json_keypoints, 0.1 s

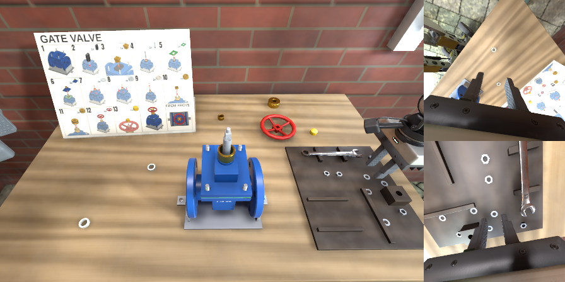R 407 -417 44, 0 0 -100, 100 1 0, 27. L 301 284 274, 0 0 -100, 87 50 0, 43. Base. Head 0 49. Camera 118 0 476, 66 0 -75, 0 -100 0
{"right": {"points": [406.9, -417.8, 163.8, 383.5, -417.6, 43.7, 430.7, -417.3, 43.8]}, "left": {"points": [300.9, 283.7, 393.5, 328.3, 299.3, 273.6, 273.9, 268.1, 273.5]}, "base": [0.0, 0.0, 0.000], "head": [0.000, 0.849]}

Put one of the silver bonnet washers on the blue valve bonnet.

{"right": {"points": [406.9, -417.8, 151.4, 383.4, -417.6, 31.4, 430.6, -417.3, 31.4]}}
